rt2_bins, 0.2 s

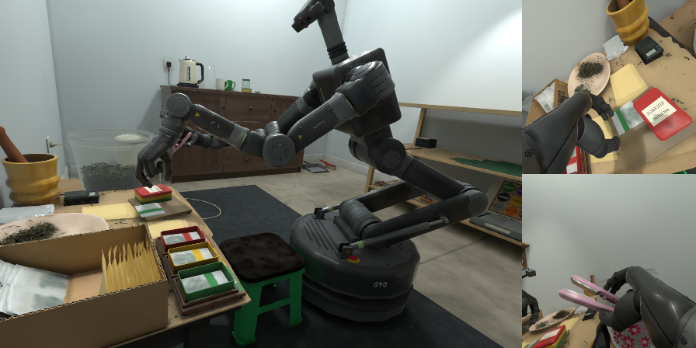R 752 -178 161, 31 92 -24, 79 -11 61, 35, tips 12 21 124, 24 71 125, 6 70 125, -10 41 61, -22 40 55. L 746 223 111, -17 -9 -98, -83 -52 19, 39, tips 14 -20 124, 24 -74 125, 6 -74 125, -10 -40 66, -22 -39 59. Base. Camera 538 1031 379, -11 -95 -28, -99 9 8

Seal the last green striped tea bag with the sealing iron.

0 128 128 128 128 128 128 203 128 128 128 128 128 128 128 128 128 128 128 128 128 128 128 129 126 127 127 128 125 152 128 128 128 128 128 128 128 128 128 128 128 128 128 128 128 128 128 128
